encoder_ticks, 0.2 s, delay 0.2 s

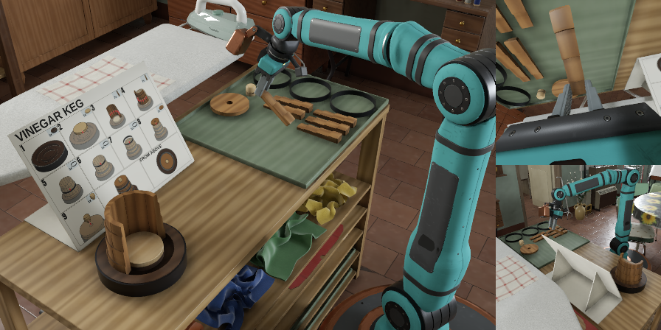R joints 19 -4 107 12 59 -30, 662 -161 153, 36 7 -93, -12 99 3, 25. Camera -172 965 938, 49 -63 -60, -79 -62 0
2261,2001,3260,2188,2720,1706,25

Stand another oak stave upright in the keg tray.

2281,1863,3407,2401,2536,1527,14
